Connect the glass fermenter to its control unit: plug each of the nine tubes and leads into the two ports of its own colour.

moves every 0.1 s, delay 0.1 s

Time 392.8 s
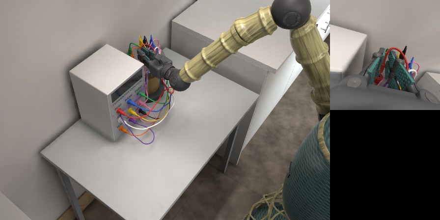C550 R478748535433507574574499568013e596654480

R500505500
R500505500
R500505500
R501505500
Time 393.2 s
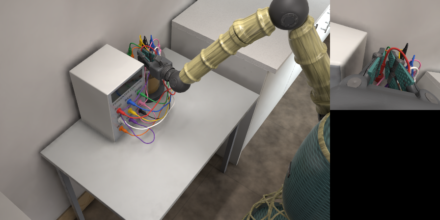C550 R478750535433507574574499568013e595655480

R501505500
R500505499
hold
R500504500
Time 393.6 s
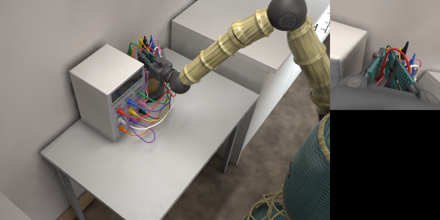C550 R478751535433506574574499567013e594656480

hold
hold
R500506500
R500508500
R500510500
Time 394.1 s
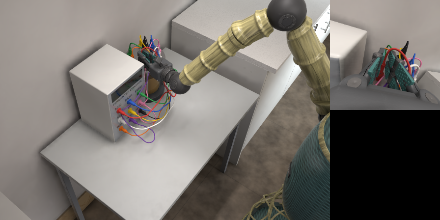C550 R478751535433505574574499568013e593656480

R499511500
R499513500
R499514500
R499516500
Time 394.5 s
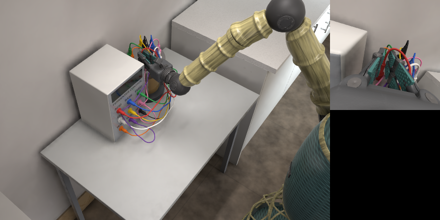C550 R479752535433504574574499567013e592657480

R499518501e495505507
R499520501
R499520501
hold
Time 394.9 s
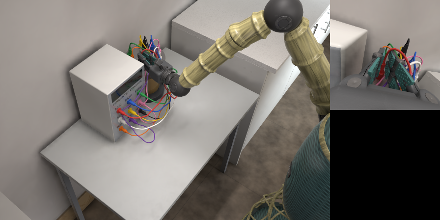C550 R478753535433503574574499568013e591658481

hold
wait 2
R499511500
R499505500
R499501500
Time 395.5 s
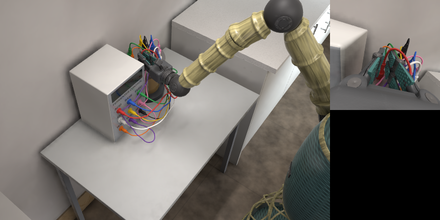C550 R478753535433503574574499567013e591658481

R500498500499500498513
hold
hold
hold
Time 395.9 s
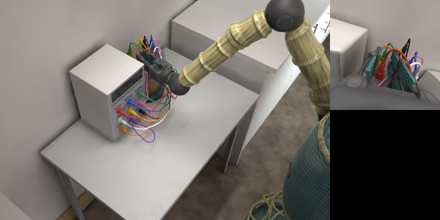C550 R478753535433506574574498567026e592657480

hold
hold
hold
R509499491
R519498481499500500500e512491492
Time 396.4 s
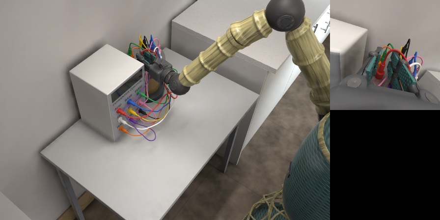C550 R478753535433506574574498567026e593656480

R529493472e521485488
R534489470497500498535e530479484
R534480476493500493500e546471489
R531470484488500489500e561467496
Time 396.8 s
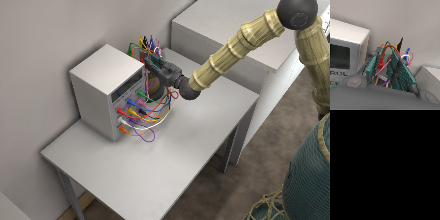C550 R490750524433508574574499568026e601650475

R526461493486501487500e567469499
R519459498486500487500
R509467499491499492500
R502478500496500497500
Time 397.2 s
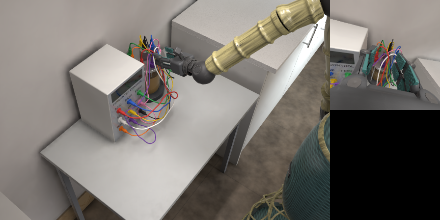C550 R501735520437533570574499567062e628637473

R498488500
R499493500
hold
hold
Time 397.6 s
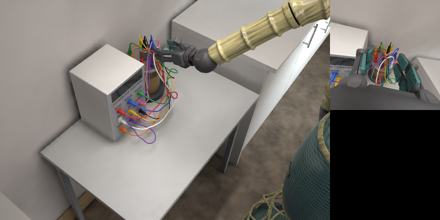C550 R501728520438537569574499567061e634635472

hold
hold
hold
hold
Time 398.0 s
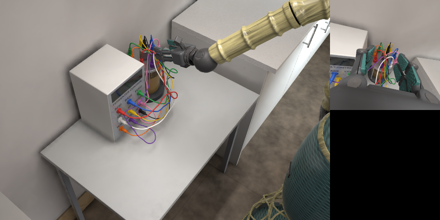C550 R502728520438537569574499567061e634635472

hold
hold
hold
hold
